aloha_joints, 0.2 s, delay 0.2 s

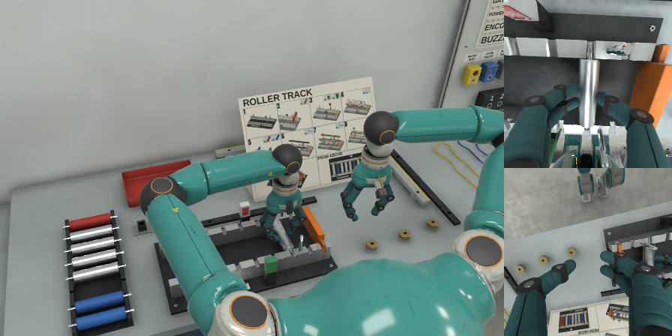R joints 125 76 -70 129 117 -93 3, 358 -155 172, 0 1 -100, 17 98 1, 35, tips 0 -26 145, 12 26 146, -12 26 146. L joints 116 43 -77 102 -83 88 -6, 453 11 61, 0 0 -100, -1 -100 0, 21, tips 0 19 145, 12 -19 146, -12 -19 146. Torso joints 404. Base. Camera -404 377 1003, 75 -25 -62, -31 -95 0
[2.023, 0.755, -1.342, 1.786, -1.443, 1.534, -0.112, 0.17, 0.000, 0.019, 0.145, 0.012, -0.019, 0.146, -0.012, -0.019, 0.146, 2.179, 1.325, -1.216, 2.248, 2.047, -1.621, 0.046, 0.28, 0.000, -0.026, 0.145, 0.012, 0.026, 0.146, -0.012, 0.026, 0.146, 0.404, 0.000, 0.000, 0.000]

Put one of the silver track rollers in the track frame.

[2.021, 0.755, -1.343, 1.787, -1.446, 1.531, -0.111, 0.22, 0.000, 0.022, 0.145, 0.012, -0.022, 0.146, -0.012, -0.022, 0.146, 2.179, 1.325, -1.215, 2.248, 2.048, -1.621, 0.048, 0.28, 0.000, -0.027, 0.145, 0.012, 0.025, 0.146, -0.012, 0.025, 0.146, 0.404, 0.000, 0.000, 0.000]
